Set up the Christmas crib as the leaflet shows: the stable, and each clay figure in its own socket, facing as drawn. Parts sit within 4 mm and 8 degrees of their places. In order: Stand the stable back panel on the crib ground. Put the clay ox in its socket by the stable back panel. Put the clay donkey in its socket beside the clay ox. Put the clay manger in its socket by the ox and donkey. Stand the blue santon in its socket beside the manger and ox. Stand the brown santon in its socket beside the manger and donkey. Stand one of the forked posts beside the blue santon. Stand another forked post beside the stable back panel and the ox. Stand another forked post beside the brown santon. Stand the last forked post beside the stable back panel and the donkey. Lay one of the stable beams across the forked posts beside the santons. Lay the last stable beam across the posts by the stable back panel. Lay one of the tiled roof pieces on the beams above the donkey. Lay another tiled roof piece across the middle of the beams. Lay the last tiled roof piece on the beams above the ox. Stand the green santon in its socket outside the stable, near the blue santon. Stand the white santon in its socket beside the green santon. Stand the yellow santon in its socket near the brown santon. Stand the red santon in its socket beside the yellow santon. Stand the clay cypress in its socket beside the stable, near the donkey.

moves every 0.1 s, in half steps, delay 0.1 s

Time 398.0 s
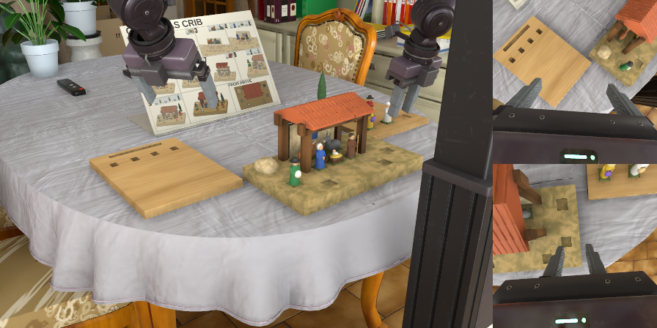C524 R582591517486597521582500557035e661495533 L471566466518585550594500466110e463447385

R521500599500500500500e516454525
R519500599
R517500602
R519500603
R517500602
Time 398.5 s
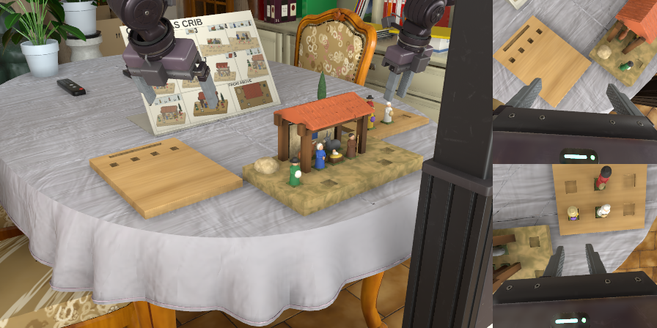C524 R587591546485597521582500557035e665483540 L471566466518585550594500466110e463447385

R517506598
R515516590
R510530557
R504540523
R504528503
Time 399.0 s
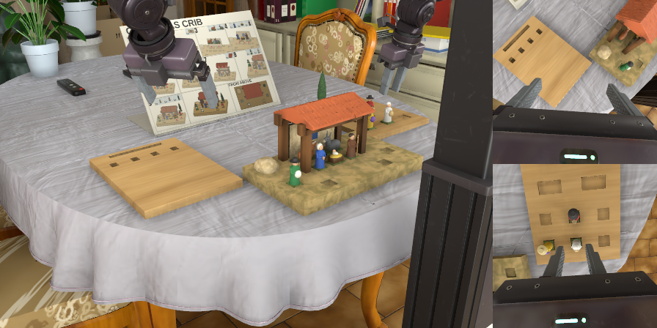C524 R590596568486597521582500557035e663483543 L471566466518585550594500466110e463447385

hold
hold
hold
R502520500
R502540500
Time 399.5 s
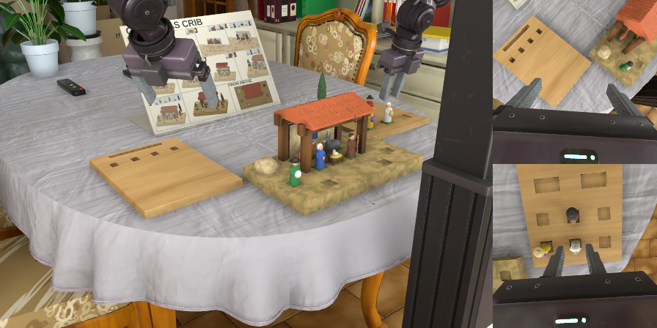C524 R590599568486597521582500557035e662485543 L471566466518585550594500466110e463447385

R500546498500500502500
R500542498
R502532498
R502520500
R500510498
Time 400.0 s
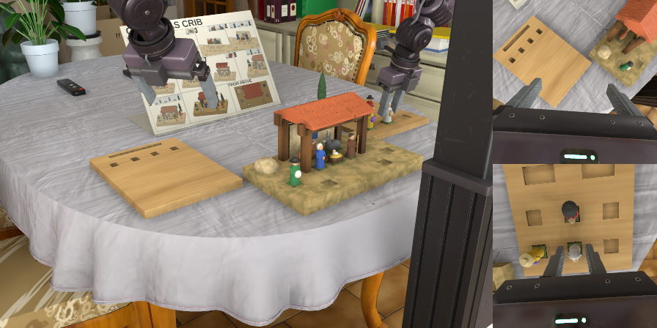C524 R590610568485597521582500557035e659492540 L471566466518585550594500466110e463447385

hold
hold
R502498500500500500465
hold
hold
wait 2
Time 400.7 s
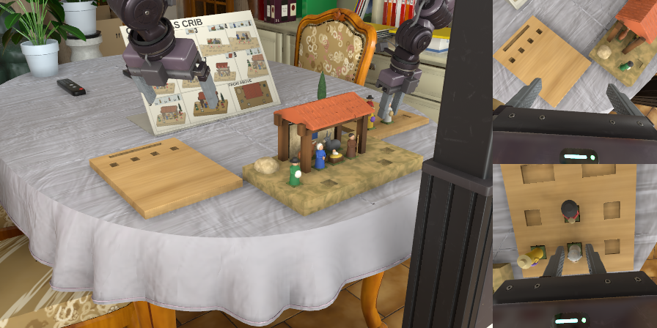C524 R590611568485597521582500557033e658493540 L471566466518585550594500466110e463447385

R500500498
hold
hold
R500496498
R501474494
R502452486
